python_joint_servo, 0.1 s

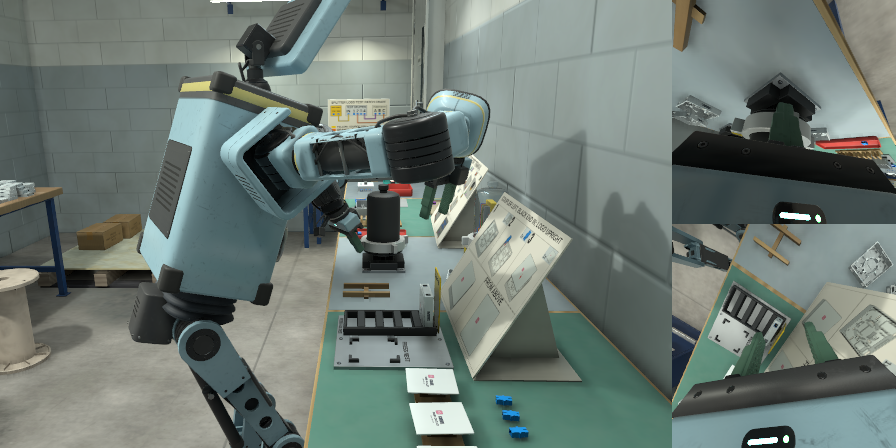R joints 145 79 -115 123 -66 88 119, 353 -333 254, -7 25 -97, 97 26 -1, 56. L joints 108 12 -115 126 -134 88 -55, 375 29 73, 52 2 -85, -4 100 -1, 0. Torso joints 463. Base. Camera -357 -1218 506, 45 86 -24, 88 -47 -1
right.servo_j([2.524, 1.374, -2.002, 2.149, -1.147, 1.533, 2.073])
right.gripper.move(0.056)
left.servo_j([1.878, 0.209, -2.002, 2.204, -2.337, 1.538, -0.957])
left.gripper.move(0.000)
torso.move(0.463)
base.move(0.000, 0.000, 0.000)

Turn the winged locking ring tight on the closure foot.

right.servo_j([2.518, 1.372, -2.006, 2.148, -1.150, 1.529, 2.072])
left.servo_j([1.928, 0.416, -2.093, 2.321, -2.474, 1.334, -1.216])
torso.move(0.464)
